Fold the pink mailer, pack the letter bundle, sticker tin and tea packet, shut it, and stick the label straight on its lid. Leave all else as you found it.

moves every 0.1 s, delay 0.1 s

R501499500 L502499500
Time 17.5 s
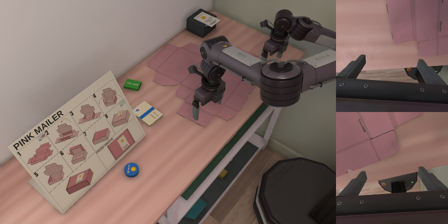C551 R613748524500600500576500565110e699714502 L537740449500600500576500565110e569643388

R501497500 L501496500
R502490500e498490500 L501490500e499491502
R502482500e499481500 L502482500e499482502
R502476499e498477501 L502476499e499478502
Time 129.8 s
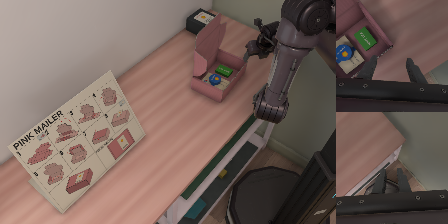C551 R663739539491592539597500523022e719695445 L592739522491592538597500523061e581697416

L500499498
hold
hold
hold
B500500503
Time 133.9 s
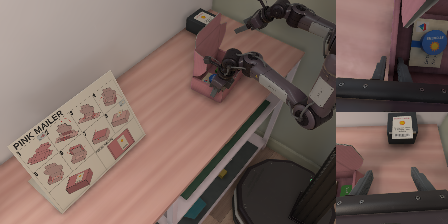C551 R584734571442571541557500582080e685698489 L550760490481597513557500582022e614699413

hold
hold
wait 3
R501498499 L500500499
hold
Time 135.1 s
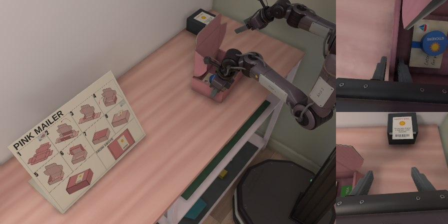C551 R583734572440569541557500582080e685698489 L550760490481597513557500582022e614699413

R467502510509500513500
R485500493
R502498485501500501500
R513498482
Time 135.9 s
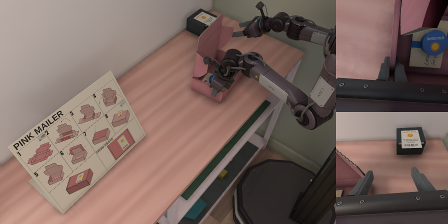C551 R578735563431554548557500582080e687697484 L550760489481597512556500583009e614699413

R484506462
R479505471e491500496
R473502483e486505510
R470501493e478506514
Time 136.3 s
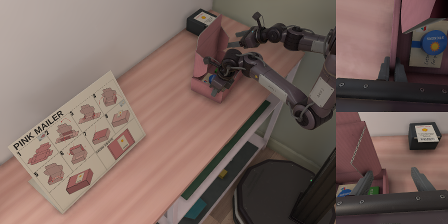C551 R570737549431554548557500582080e687695477 L550760489481597512556500583009e613699413

R469501502
R472502507
R484501506
R499500501
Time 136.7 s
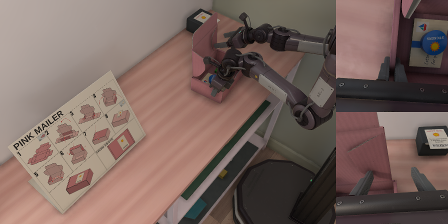C551 R558737550431554548557500582080e676698483 L549760489481597512556500583009e613699413

R525499494
R547497490501499500500
R550493489504496498500
R541488489509493496500
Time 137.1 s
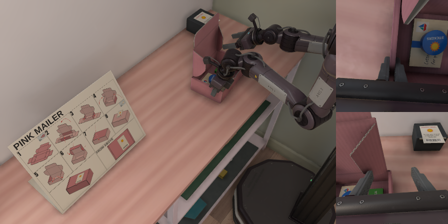C551 R570737547431554547555499583080e685696480 L549760489481597513557500582009e614699413

R528482490515487494500
R517478491520483491500 L501500500500500500500
R507476491522482490500
R501476490522482491500
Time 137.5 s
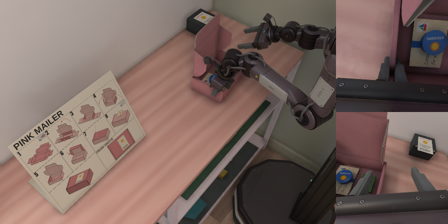C551 R581728543427551545535472589080e703692482 L550760490481597513557500582009e614699413

R493477490523482492500
R485478490524482492500 L500500499
R478478490525482492500
R475478490525483493500
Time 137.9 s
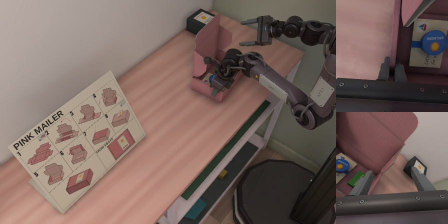C551 R577719539421546541505438578080e707692492 L550760490481597513557500582009e614699413

R474479490525483493500
R474479490525483493500e482506523
R472481491524483493500e478506523
R469484493523484493500
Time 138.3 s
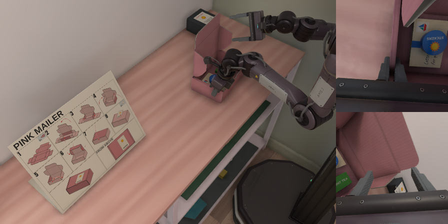C551 R565709535416540536479414547080e701695503 L550760490481597513557500582009e614699413

R460490499522486494500
R456497505520488495500
R471499504512493497500
hold
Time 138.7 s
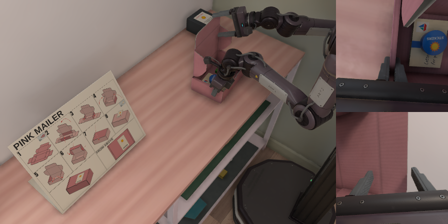C551 R547706536413537531465407513080e686697514 L550760490481597513557500582009e614699413

hold
hold
hold
hold
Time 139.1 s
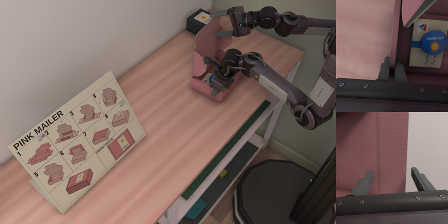C551 R547706536413537531465407512080e684697515 L550760489481597513557500582009e614699413

R495509501501499503500
R491516502502499507500
R496511498505498517500
R504505492508496525500
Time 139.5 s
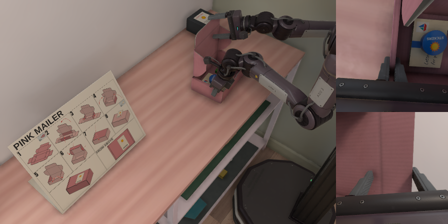C551 R544710537409528531473404510081e684697515 L550760489481597513557500582009e614699413

R507507489508492528500
R507510489507490526500
R510516488504492518500
R515522487502495509500
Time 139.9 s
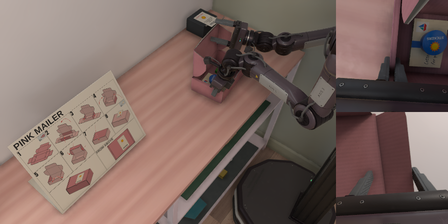C551 R547711533403486521514401497081e687697515 L550760489481597513556500583009e614699413

R516528487
R514529489
R508529493
R502528498499501496500
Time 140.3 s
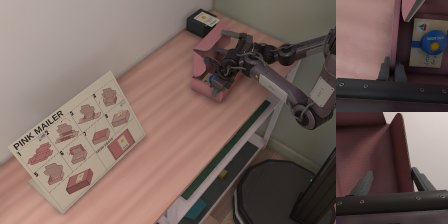C551 R553722528404481518519402496081e688697513 L550760489481597512556500583009e614699413

R497524503497504488500
R495520505495507480500
R494516506494509476500
R494513506493508475500
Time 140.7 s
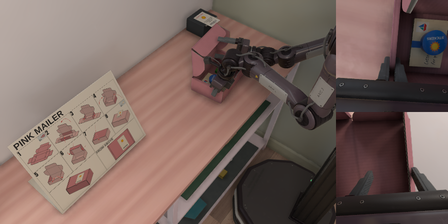C551 R552731530404501526499400501080e688697511 L550760489481597513556500583009e614699413

R495509505495505482500
R498503502498502491500
R509494494500500498500e510499495
R519486486500499502500
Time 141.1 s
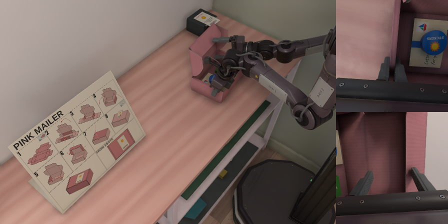C551 R550733531408523532478403507080e687698509 L550760489481597513556500583009e614699413

R515488489
R506494496500500501500
hold
R500500500
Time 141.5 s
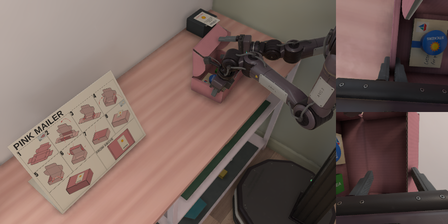C551 R555730528407521531480402507080e693697507 L550760489481597513556500583009e614699413

R503500498500500500460 L501500500500501500511
R518496488500500500460
R531492480500500500460
R524494484 Le497500496
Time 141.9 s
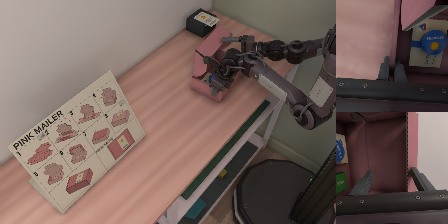C551 R560729525407521531480402507080e696696507 L550760490481597513557500582009e614699413

R509497494 Le492501490
R501499499500500500460 L499499499e490501488
R499500500500500500460 Le491500489
R500500500500500500460 Le491500490
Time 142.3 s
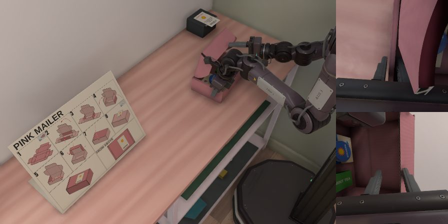C551 R564728522407521531480402507036e702694506 L550760489481597512557500582020e611699409

R502500499500500500471 Le491500491
R512499492 L503482497504499504500e491499478
R527495480500500501500 L506456494508499512500e488496459
R534499470501500503500 L507440492511499516500e477490450
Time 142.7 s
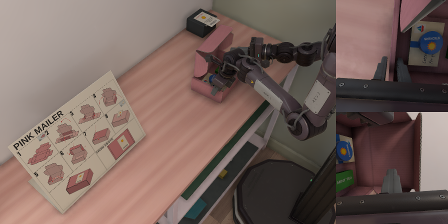C551 R567728520407521531480402507000e703694505 L550755489476596516556500583020e606699402

R530508466502500506500 L505435491512500518500e461483451
R523517465503500508500 L502437499510503517500e443476467
R519522466503500509500 L501440512506506515500
R513518476502500506500 L499444522502509514500
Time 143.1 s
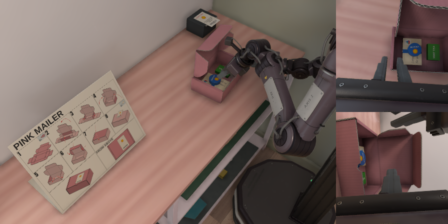C551 R580732505406511532489401504000e712690499 L553727487454583531559502581020e589692383

R506508489501500503500 L499449529500511512500
L496460537498515509500
R502499500500500500500 L489477543496518505500
L482488547495520502500
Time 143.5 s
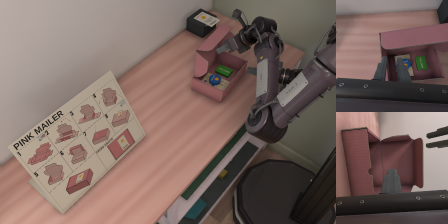C551 R582736500406507532494400502000e711691495 L550707502448575541573513568020e571685391

L476492551495522501500
L473499551495522501500
L472517542496515500500
R500500500 L475527530498508500500
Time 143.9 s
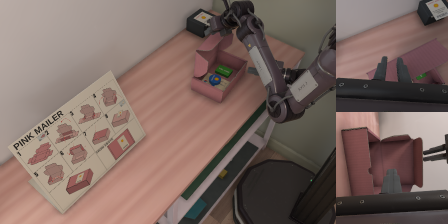C551 R583736500406507532493400502000e711691495 L540706524462579549589518541020e592696416

L486518513
L496504501501501501500
hold
hold
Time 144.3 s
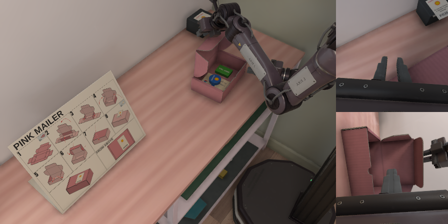C551 R582736501406507532493400502000e711690495 L534713529464579550591519536020e593694424

L498511501
L496521502
L503516497
L512506491
